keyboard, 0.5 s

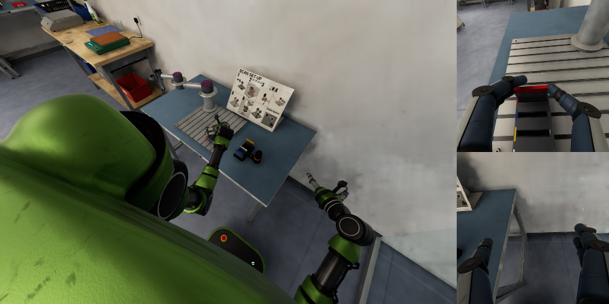R 422 626 248, 49 57 66, 81 0 -59, 126, tips 0 -75 146, 12 74 147, -12 74 147. L -113 729 673, -64 57 51, 69 15 70, 40, tips 0 30 145, 12 -17 144, -12 -36 147. Base. Camera 1628, 0 83 56, 100 0 0

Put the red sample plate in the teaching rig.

L> a1 f4 x14 thumb 0 -1 0 index 0 1 -1 middle 0 -1 0
